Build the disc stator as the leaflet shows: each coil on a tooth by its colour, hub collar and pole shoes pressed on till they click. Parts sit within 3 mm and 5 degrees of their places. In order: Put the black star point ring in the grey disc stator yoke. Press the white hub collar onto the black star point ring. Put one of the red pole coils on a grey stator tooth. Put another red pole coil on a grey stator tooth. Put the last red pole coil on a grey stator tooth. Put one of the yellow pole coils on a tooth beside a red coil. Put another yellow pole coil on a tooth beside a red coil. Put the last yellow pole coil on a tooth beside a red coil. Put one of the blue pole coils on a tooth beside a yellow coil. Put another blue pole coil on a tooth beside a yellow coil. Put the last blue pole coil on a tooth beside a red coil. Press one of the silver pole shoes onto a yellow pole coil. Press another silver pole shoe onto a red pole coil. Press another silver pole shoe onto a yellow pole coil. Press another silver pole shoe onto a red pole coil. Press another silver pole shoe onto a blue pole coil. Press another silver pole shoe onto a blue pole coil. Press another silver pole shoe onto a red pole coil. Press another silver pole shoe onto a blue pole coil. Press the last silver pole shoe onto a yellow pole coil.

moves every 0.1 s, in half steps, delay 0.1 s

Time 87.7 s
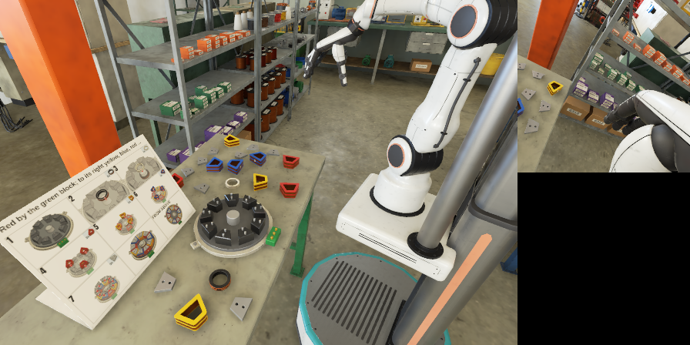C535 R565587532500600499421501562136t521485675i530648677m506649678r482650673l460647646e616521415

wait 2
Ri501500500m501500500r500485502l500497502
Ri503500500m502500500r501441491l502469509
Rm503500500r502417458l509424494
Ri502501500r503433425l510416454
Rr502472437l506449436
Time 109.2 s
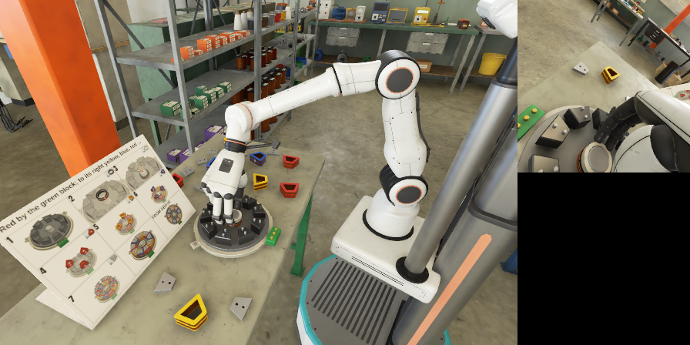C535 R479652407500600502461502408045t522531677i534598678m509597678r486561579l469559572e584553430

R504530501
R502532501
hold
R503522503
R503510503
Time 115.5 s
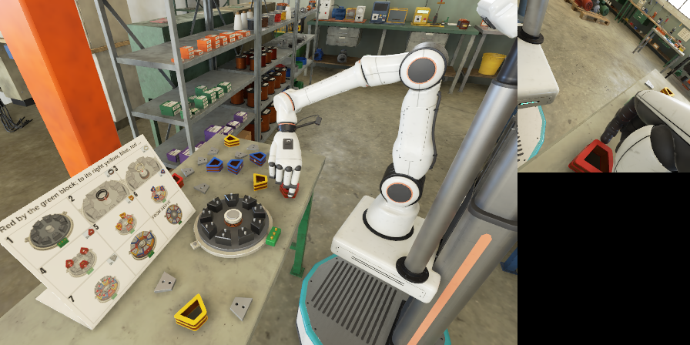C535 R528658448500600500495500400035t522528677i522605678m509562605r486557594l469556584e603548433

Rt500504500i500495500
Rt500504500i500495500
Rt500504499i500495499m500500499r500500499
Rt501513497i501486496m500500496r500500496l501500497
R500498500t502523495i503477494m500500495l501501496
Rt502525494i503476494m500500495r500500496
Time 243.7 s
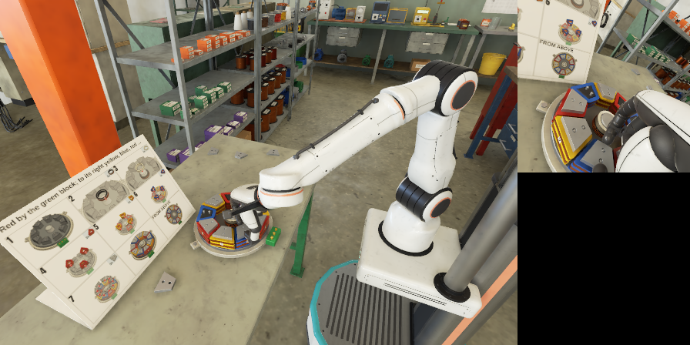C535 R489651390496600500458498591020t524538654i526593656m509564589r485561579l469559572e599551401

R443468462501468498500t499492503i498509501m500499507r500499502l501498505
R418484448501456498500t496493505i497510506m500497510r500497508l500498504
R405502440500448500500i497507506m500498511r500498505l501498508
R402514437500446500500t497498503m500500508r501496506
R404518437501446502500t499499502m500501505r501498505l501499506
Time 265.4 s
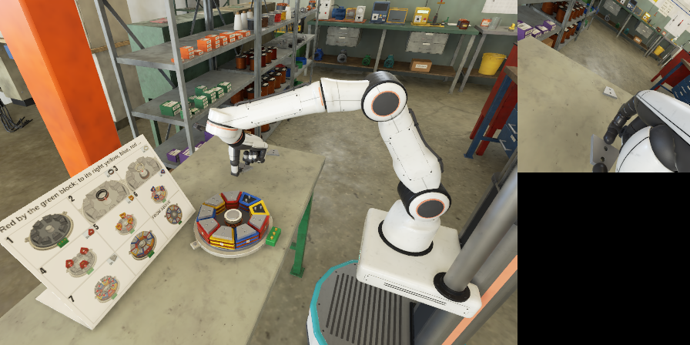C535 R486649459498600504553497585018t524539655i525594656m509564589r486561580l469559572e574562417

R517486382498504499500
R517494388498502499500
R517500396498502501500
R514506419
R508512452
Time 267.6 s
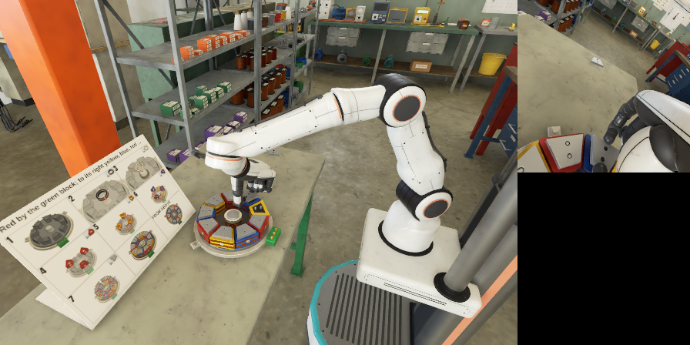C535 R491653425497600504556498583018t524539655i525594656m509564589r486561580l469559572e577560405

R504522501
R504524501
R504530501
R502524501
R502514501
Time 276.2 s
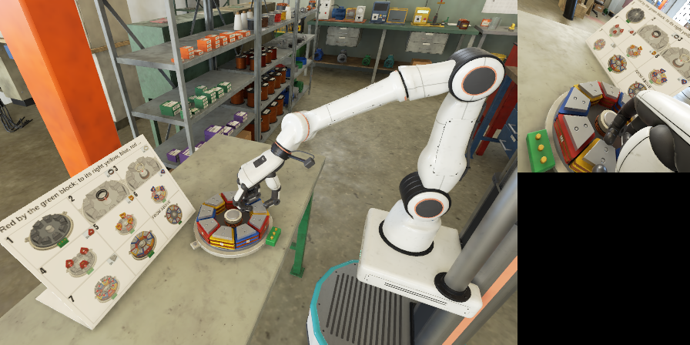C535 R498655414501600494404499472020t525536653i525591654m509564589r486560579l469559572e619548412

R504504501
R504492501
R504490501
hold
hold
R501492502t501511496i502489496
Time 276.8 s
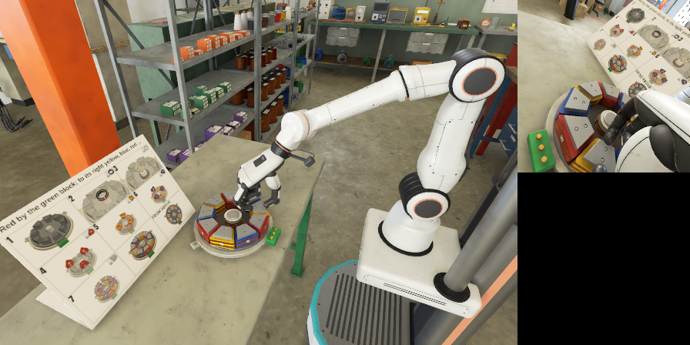C535 R498654414502600494404500472019t524538655i524592656m509564589r486560579l469559572e620548412

R501488502t500500499i500499500
R501478502t500499500i500501500
R502464501t500498500i500502500
R507440498t500497500i500504500m500500501r500500501l500500501
R514416494t498493503i498509501m500499507r500497504l500499502
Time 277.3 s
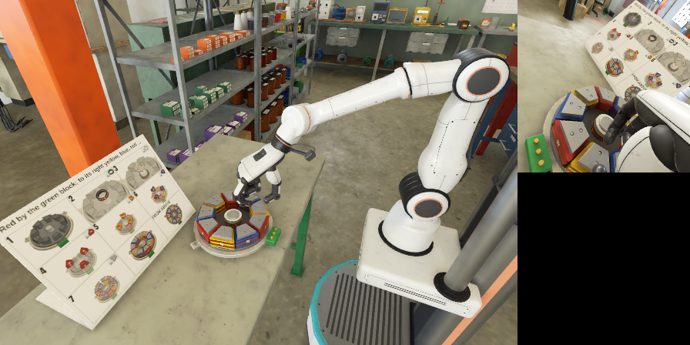C535 R499646414502600494404500472022t524536655i524594657m509564590r486560580l469559572e623548411

R529398488t495489512i497513512m500497510r500497509l501497507
R541394483t497488518i498516521m500498511r500499506l501498505
R548402479t502487516i499513517m500500508r500500504l501498507
R548416479t502493508i500507507r500500503l501499506
R536444484t500497502i500503501m500500503l501499505
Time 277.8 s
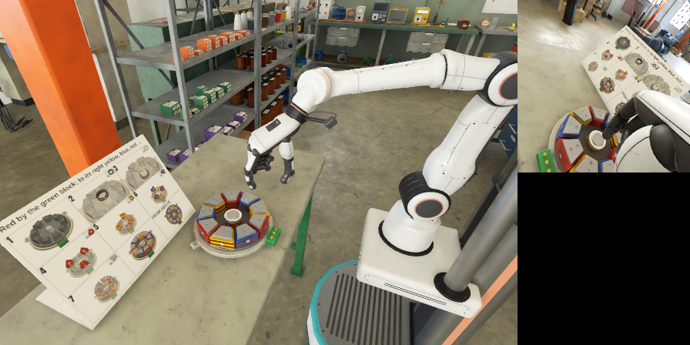C535 R508622410501600494404499472049t523518675i521615678m509562603r486558588l469556580e637549408

R524468491t499500500r500500503
R511486497t500498500r500500503l500500501
Rt500498501r500500503l500500501
hold
hold
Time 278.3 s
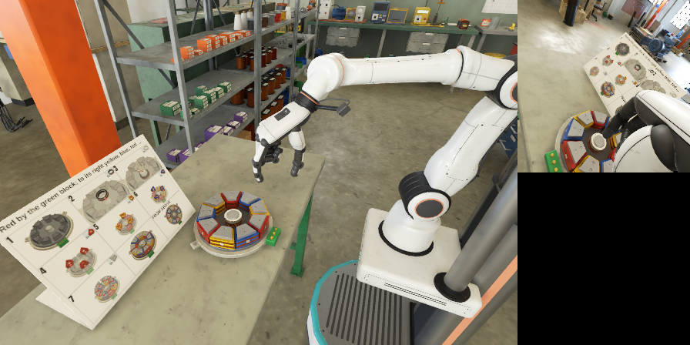C535 R512615408502600494404500472052t522516677i521617678m509562605r486557593l470555585e643550407

hold
hold
hold
hold
hold
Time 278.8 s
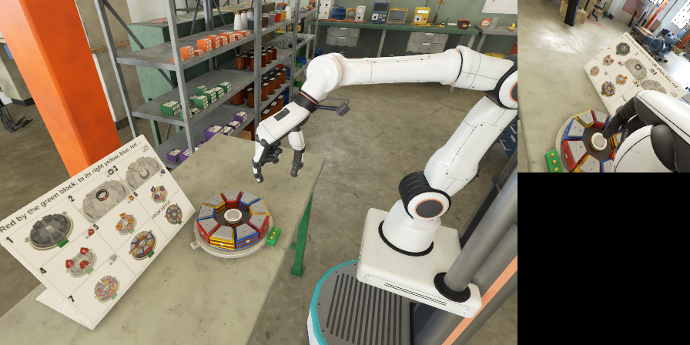C535 R512615408502600494404500472052t522516677i521617678m509562605r486557593l470555585e643550407

hold
hold
hold
hold
hold
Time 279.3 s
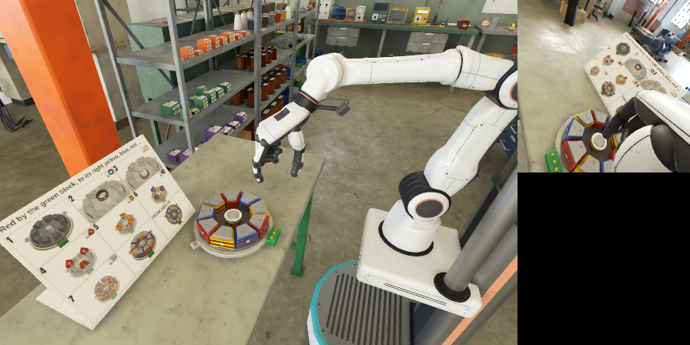C535 R512616408502600494404500472052t522516677i521617678m509562605r486557593l470555585e643550407

done
